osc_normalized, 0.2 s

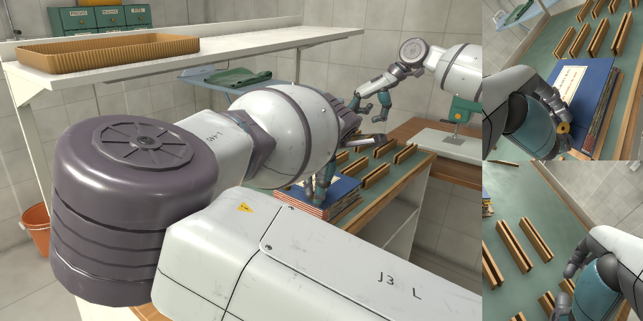R 928 -431 126, 0 0 -100, 75 66 0, 14, tips 24 34 133, 26 82 135, 9 54 93. L 734 -9 86, 1 1 -100, -85 52 0, 14, tips 21 -40 153, 34 -75 155, 9 -74 154. Base. Camera 236 527 519, 76 -49 -43, -55 -83 -2

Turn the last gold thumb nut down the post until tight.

[0.000, 0.000, 0.000, 0.000, 0.000, 0.000, 0.77, 0.000, 0.000, 0.000, 0.000, 0.000, 0.000, 0.000, 0.000, 0.000, 0.005, 0.002, -0.001, 0.000, -0.012, -0.399, 1.00, 0.000, 0.000, 0.000, 0.000, 0.000, 0.000, 0.000, 0.000, 0.000, 0.000, 0.000, 0.000]
